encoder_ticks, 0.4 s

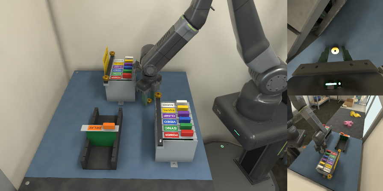R joints 19 43 99 0 38 43, 456 -206 15, 0 0 -100, -88 -47 0, 42. Torso joints 427. Camera 713 471 650, -25 -72 -64, -95 32 1
2265,2543,3169,2050,2482,2534,42,427

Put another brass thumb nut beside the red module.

2265,2543,3170,2049,2479,2534,4,427
